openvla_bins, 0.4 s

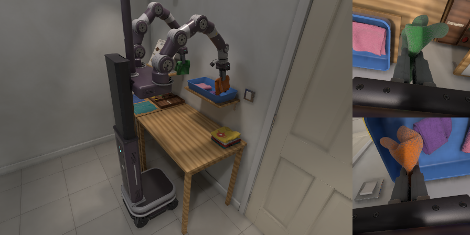R 343 -288 1446, 13 81 57, -55 -43 72, 9. L 56 -469 1653, 10 83 55, -54 -42 73, 12. Base. Camera 951, 2 -86 -50

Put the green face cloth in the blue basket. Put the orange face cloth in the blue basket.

116 146 159 119 129 129 12 128 128 128 128 128 128 18 128 128 128
